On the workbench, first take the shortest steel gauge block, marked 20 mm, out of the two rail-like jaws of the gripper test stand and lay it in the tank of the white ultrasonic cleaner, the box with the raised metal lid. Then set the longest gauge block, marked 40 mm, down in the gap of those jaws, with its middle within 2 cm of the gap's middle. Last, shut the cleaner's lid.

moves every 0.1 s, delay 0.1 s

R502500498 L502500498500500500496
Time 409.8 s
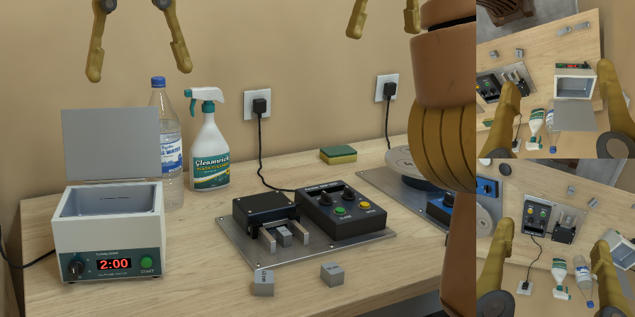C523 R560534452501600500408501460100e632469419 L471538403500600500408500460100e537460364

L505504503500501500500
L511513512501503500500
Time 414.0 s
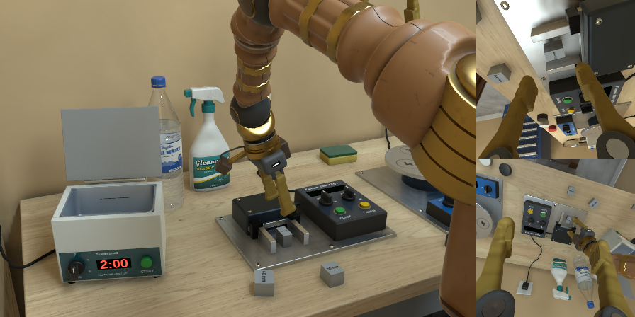C523 R560534452500600500408501460100e632469419 L523620468528595512460500592047e516511405

L509541502
L506540500
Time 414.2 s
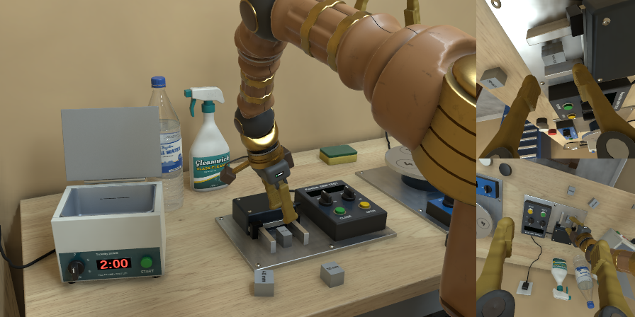C523 R560534452500600500408501460100e632469419 L525626470528595512460500592045e517516407

L503535499
L502527498
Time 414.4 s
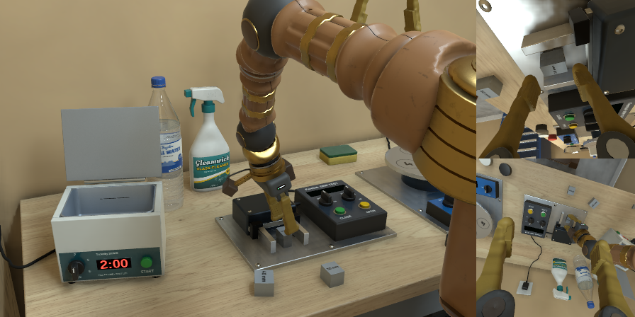C523 R560534452500600500408501460100e632469419 L525633470528595512460500592045e517521408

L501520497
L501512497
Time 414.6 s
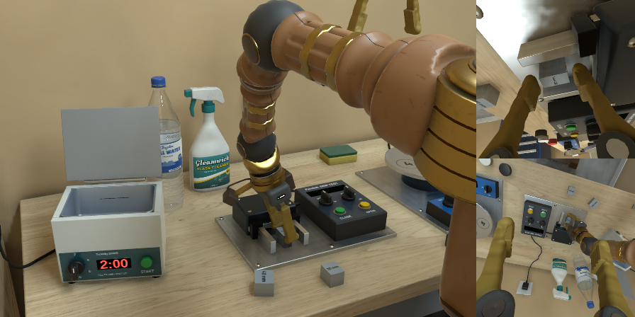C523 R560534452500600500408501460100e632469419 L525638470528595512460500592045e517526409

hold
hold
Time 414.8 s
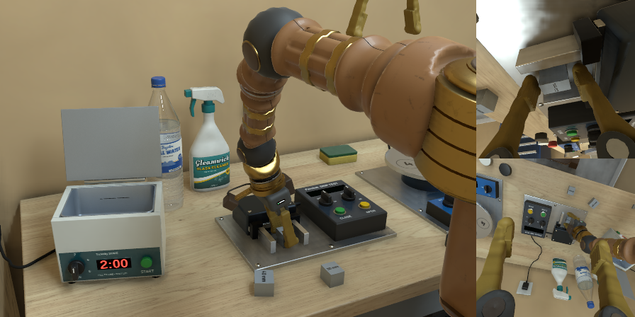C523 R560534452500600500408501460100e632469419 L525640470528595512460500592045e517528410

hold
L501499497500500500478
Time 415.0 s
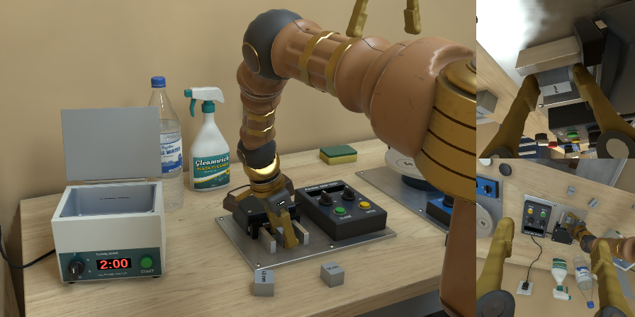C523 R560534452500600500408501460100e632469419 L525640470528595512460500592045e517529410

hold
hold
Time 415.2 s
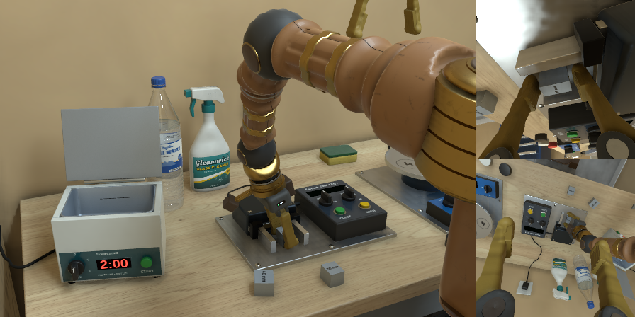C523 R560534452500600500408501460100e632469419 L525640470528595512460500592038e517529410

hold
hold
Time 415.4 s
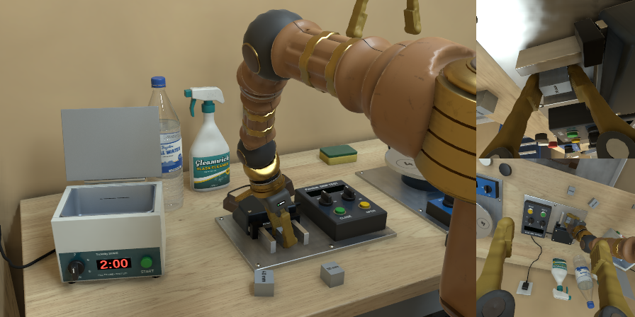C523 R560534452500600500408501460100e632469419 L525640470528595512460500592034e517529410

hold
L501484497
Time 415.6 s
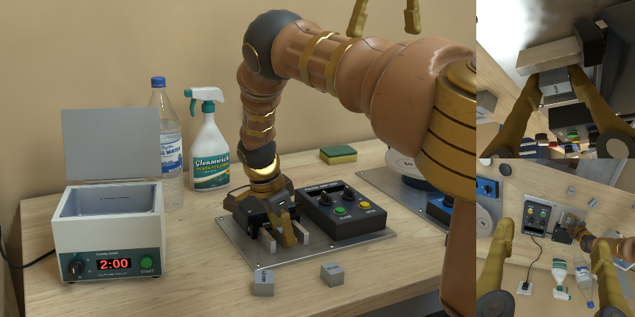C523 R560534452500600500408501460100e632469419 L525640470528595512460500592034e517529410

L500468497
L495450498500496500500e504475498
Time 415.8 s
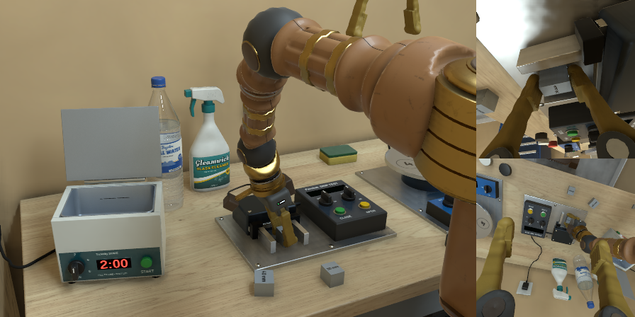C523 R560534452501600500408501460100e632469419 L525638470528595512460500592034e517528410

L489439497500492500500
L478438495500485500500
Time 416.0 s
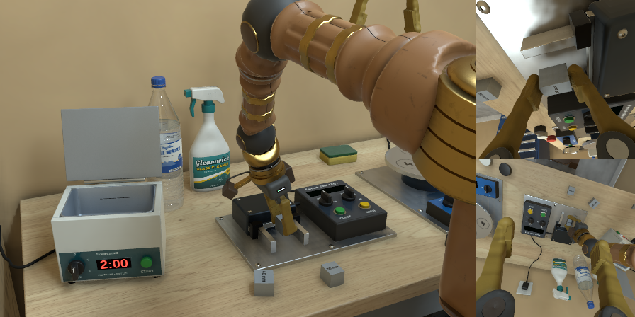C523 R560534452501600500408501460100e632469419 L525630470528595513458500591034e517522409

L468443493500480500500
L458452491500476500500
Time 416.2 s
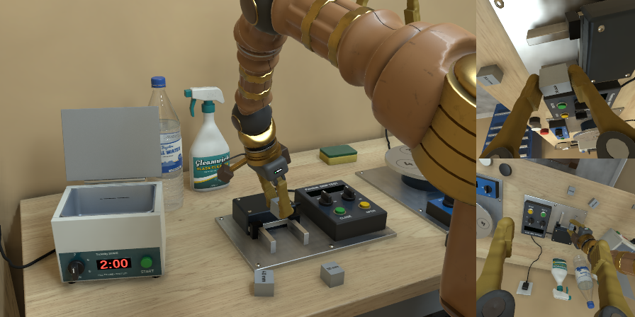C523 R560534452500600500408501460100e632469419 L521621470527595515451500587034e517513406

L452459490500475500500
L447465490500474500500
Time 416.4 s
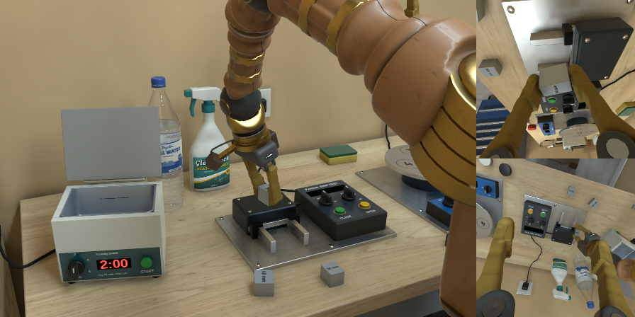C523 R560534452501600500408501460100e632469419 L514613469524595519440500580034e515507402

L444470489500474500500
L442474489500473500500
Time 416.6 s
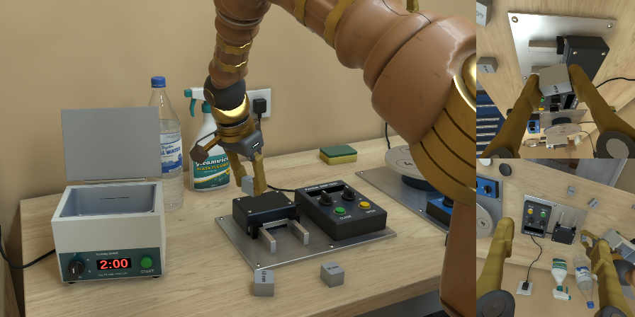C523 R560534452501600500408501460100e632469419 L506608467522595522429500570034e513502399

L440478489500473500500
L439481488500473500500
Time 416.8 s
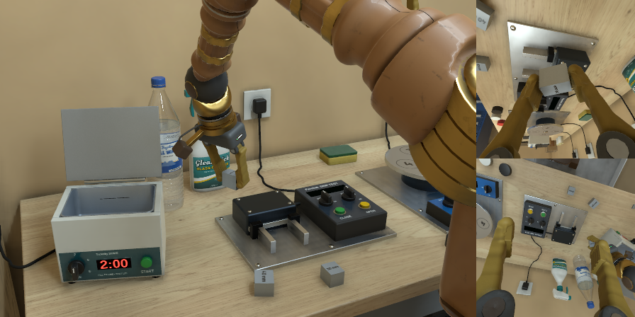C523 R560534452500600500408501460100e632469419 L496604466519595525419500559034e510500396

L438484487500474500500
L438487487500473501500
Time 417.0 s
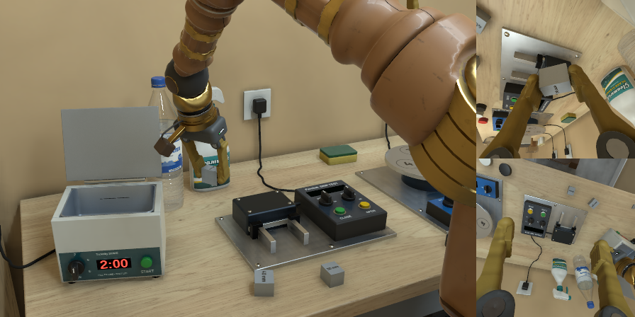C523 R560534452500600500408501460100e632469419 L486601464515595527412500547034e508499393

L437490486500473501500
L438493486500473501500
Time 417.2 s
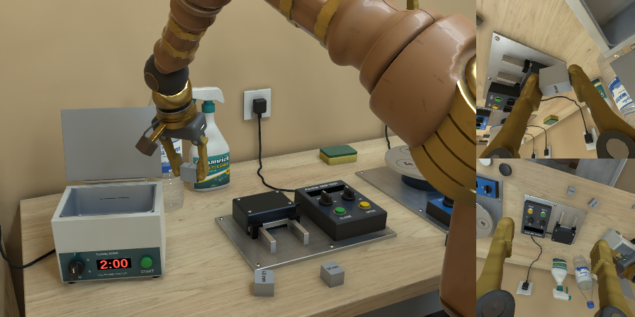C523 R560534452500600500408501460100e632469419 L476599463511595529406500533034e506499391

L437495486500474500500
L438500487500476500500
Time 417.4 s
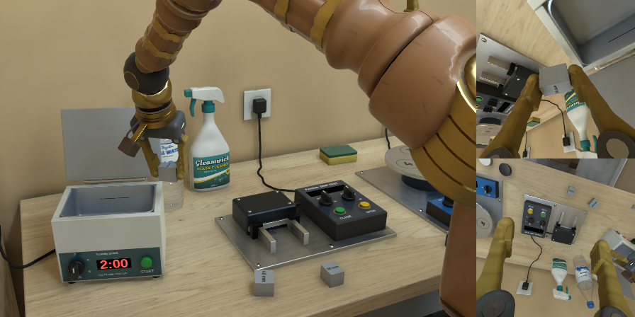C523 R560534452500600500408501460100e632469419 L466599461506595530402500519034e503501390

L441505487500478501500
L454511488500484501500
